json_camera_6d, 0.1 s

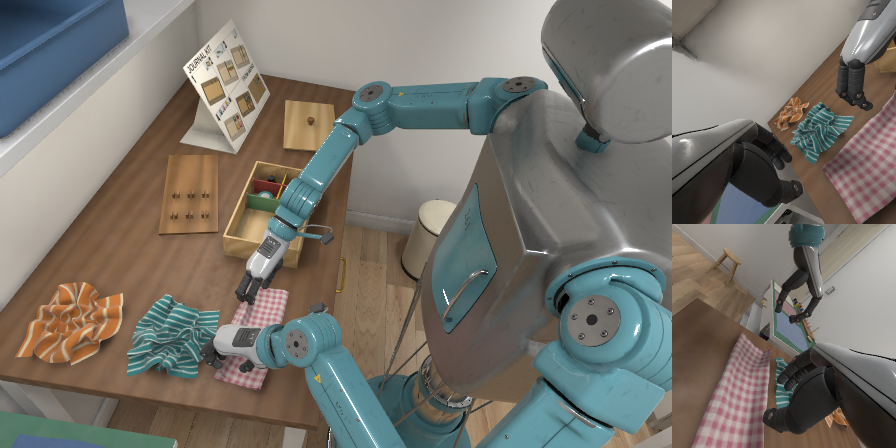R -168 144 908, -29 73 62, -50 44 -74, 38, tips 15 20 125, 21 73 126, 4 74 126. L -184 245 750, -28 66 70, 93 37 3, 28, tips 15 -25 125, 21 -68 125, 4 -68 125. Base. Camera 853, 14 -70 -70
{"right": {"position": [-0.168, 0.144, 0.908], "rotation": [0.816, 0.527, -0.240, -0.503, 0.441, -0.743], "gripper": 0.038, "thumb": [0.015, 0.020, 0.125], "index": [0.021, 0.073, 0.126], "middle": [0.004, 0.074, 0.126]}, "left": {"position": [-0.184, 0.245, 0.750], "rotation": [0.234, -0.656, 0.718, 0.930, 0.365, 0.031], "gripper": 0.028, "thumb": [0.015, -0.025, 0.125], "index": [0.021, -0.068, 0.125], "middle": [0.004, -0.068, 0.125]}, "base": [0.000, 0.000, 0.000]}

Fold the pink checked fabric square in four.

{"right": {"position": [-0.167, 0.148, 0.901], "rotation": [0.884, 0.439, -0.162, -0.401, 0.533, -0.745], "gripper": 0.039, "thumb": [0.015, 0.020, 0.125], "index": [0.021, 0.074, 0.126], "middle": [0.004, 0.074, 0.126]}, "left": {"position": [-0.181, 0.244, 0.742], "rotation": [0.242, -0.655, 0.716, 0.940, 0.342, -0.005], "gripper": 0.028, "thumb": [0.015, -0.025, 0.125], "index": [0.021, -0.068, 0.125], "middle": [0.004, -0.068, 0.125]}, "base": [0.000, 0.000, 0.000]}
